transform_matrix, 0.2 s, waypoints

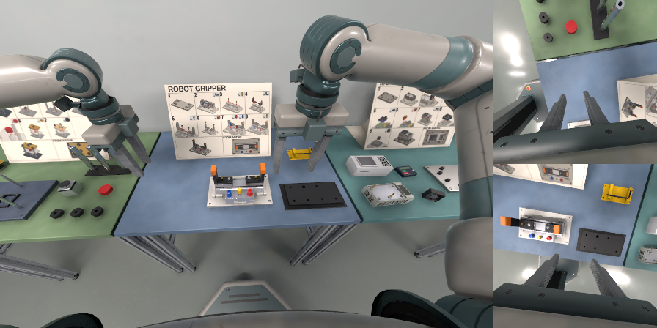R 412 -144 205, 0 0 -100, 0 -100 0, 80. L 482 291 157, 0 0 -100, 100 -3 0, 43. Base. Camera 134 -4 528, 67 -4 -74, -6 -100 0
right matrix: 1.000 0.001 0.000 0.412 0.001 -1.000 -0.002 -0.144 0.000 0.002 -1.000 0.205; gripper: 0.080
left matrix: 0.028 1.000 0.001 0.482 1.000 -0.028 -0.002 0.291 -0.002 0.001 -1.000 0.157; gripper: 0.043
base: 0.000 0.000 0.000

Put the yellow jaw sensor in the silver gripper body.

done
